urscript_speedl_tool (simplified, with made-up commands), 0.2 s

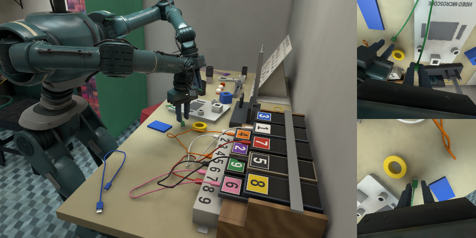R 20 454 921, 2 100 7, -81 5 -58, 25. L 83 363 1016, 25 94 -24, 68 0 74, 11. Base. Camera 503, 0 45 89, 100 -1 0

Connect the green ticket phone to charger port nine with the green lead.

right: speedl(in_tool([-0.004, -0.009, 0.022, -0.11, -0.06, 0.61]), a=5)
right: rq_move(197)
left: speedl(in_tool([0.000, 0.000, 0.000, 0.00, 0.00, 0.00]), a=5)
left: rq_move(254)
set_base([0.000, 0.000, 0.00])
